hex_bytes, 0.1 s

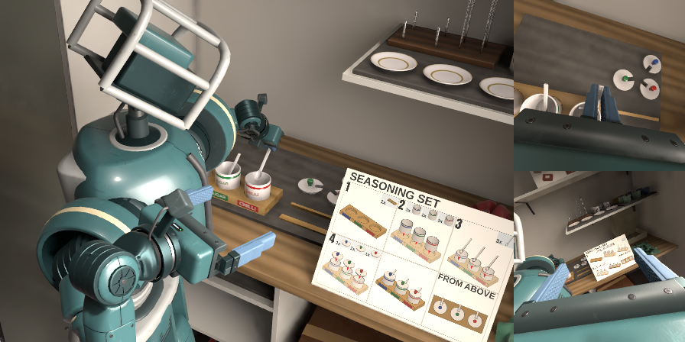R -11 519 679, 68 15 72, 71 11 -69, 110. L 75 916 1531, 32 77 55, 87 -2 -48, 7. Base. Camera 1089, 2 55 84, 100 -4 0

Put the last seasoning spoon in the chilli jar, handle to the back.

8008008008008008000008027F27FD7F9816814FFF800800800
